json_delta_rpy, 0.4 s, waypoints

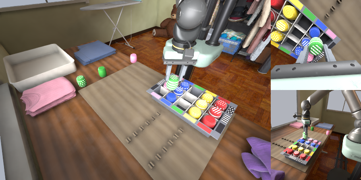R 482 206 149, 0 0 -100, 70 -71 0, 41. Camera 862 387 450, -49 -53 -69, -73 69 -1

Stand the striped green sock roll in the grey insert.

{"arm": {"position": {"x": -36.9, "y": 69.7, "z": -13.9}, "rotation": {"roll": 0.2, "pitch": 0.1, "yaw": 0.0}, "grip": 0.28}}
